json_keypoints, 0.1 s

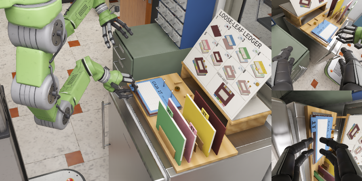R 458 48 65, 78 -6 -63, 63 3 78, 15, tips 19 -16 146, 18 15 146, -18 15 146, -18 -16 146. L 488 300 173, 35 -64 -69, -81 -58 12, 126, tips 18 74 147, 18 -74 147, -18 -74 147, -18 74 147. Base. Camera 27 -980 1015, 31 70 -65, 93 -36 5
{"right": {"points": [364.4, 55.0, 140.6, 446.4, 47.6, 51.5, 468.7, 48.6, 78.9], "thumb": [18.5, -16.0, 146.1], "index": [18.4, 15.3, 145.9], "middle": [-18.4, 14.8, 145.9], "ring": [-18.4, -16.0, 145.8]}, "left": {"points": [446.4, 376.7, 256.0, 428.8, 258.4, 182.2, 546.9, 342.4, 164.0], "thumb": [18.4, 74.0, 146.6], "index": [18.4, -74.1, 146.5], "middle": [-18.4, -74.1, 146.5], "ring": [-18.4, 74.1, 146.5]}, "base": [0.0, 0.0, 0.000]}

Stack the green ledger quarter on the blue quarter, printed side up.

{"right": {"points": [361.7, 54.8, 143.6, 442.2, 46.9, 52.8, 466.7, 48.1, 82.7], "thumb": [18.5, -17.9, 146.5], "index": [18.4, 18.1, 146.6], "middle": [-18.4, 17.7, 146.6], "ring": [-18.4, -17.6, 146.1]}, "left": {"points": [446.5, 376.6, 256.0, 428.9, 258.4, 182.1, 547.0, 342.5, 163.9]}, "base": [0.1, 0.0, 0.000]}
